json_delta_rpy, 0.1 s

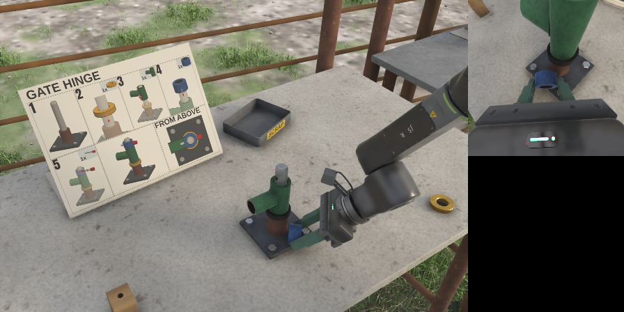R 570 10 33, 66 25 -71, 36 -93 0, 44. Camera 363 615 742, 40 -67 -62, -86 -52 0

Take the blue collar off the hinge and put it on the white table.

{"arm": {"position": {"x": -4.9, "y": -1.7, "z": 7.1}, "grip": 0.30}}
